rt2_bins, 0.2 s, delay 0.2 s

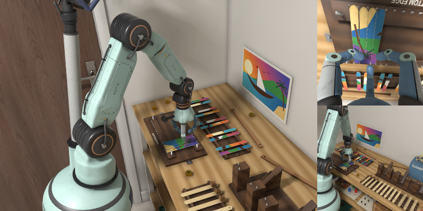R 334 138 834, 0 0 -100, 42 91 0, 30, tips 0 -23 133, 20 11 132, -20 12 132. Base. Camera -3 -901 1691, 19 82 -54, 95 -28 -10

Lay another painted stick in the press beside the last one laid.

0 146 113 127 128 129 57 201 128 128 128 128 128 128 128 128 128 128 128 128
